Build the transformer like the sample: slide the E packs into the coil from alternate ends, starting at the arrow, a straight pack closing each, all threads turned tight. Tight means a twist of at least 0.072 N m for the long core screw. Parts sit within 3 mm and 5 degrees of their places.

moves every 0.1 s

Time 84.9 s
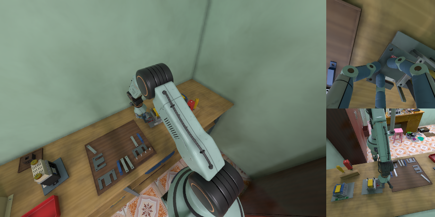C547 R461676389510599504588489545020t500491646i519511647m481511647e491556334

R508502505
R504501502
hold
hold
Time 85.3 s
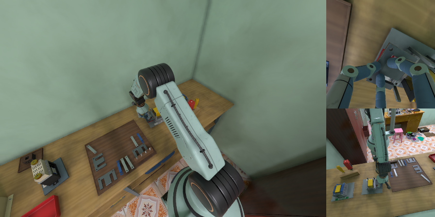C547 R464677390511599505589489545020t500491646i519511647m481511647e492556335

hold
R501500501
R503501502501500500500
R504500502
R503499502
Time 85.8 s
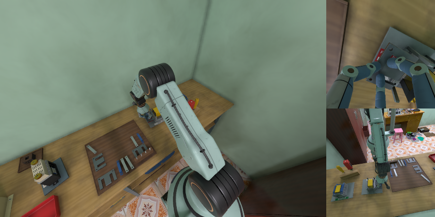C547 R465677391510599505589488545020t500491646i519511647m481511647e493556335

R501499503
R500499503
R502499503
R504499503500499500500
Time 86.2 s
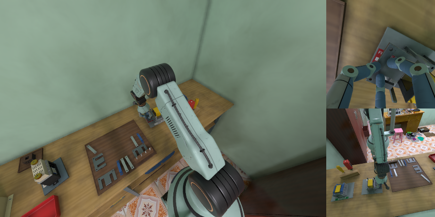C547 R466677392510599505589488545020t500491646i519511647m480511647e493557336

R506499503500498500500
R507499503501497500500
R506499503
R506499504
